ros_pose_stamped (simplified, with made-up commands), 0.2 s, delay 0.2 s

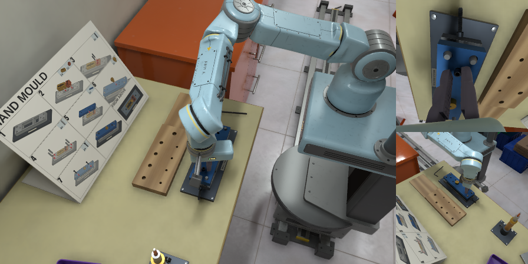R 429 430 807, -1 0 -100, 92 40 -1, 14. Camera 289 852 1520, 21 -58 -79, -95 -33 -1
pose: {position: {x: 0.4293, y: 0.4295, z: 0.8068}, orientation: {x: -0.550, y: -0.835, z: 0.001, w: 0.003}}
gripper: {position: 0.0136}

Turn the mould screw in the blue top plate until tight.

pose: {position: {x: 0.4256, y: 0.4333, z: 0.8067}, orientation: {x: -0.139, y: -0.990, z: 0.002, w: 0.003}}
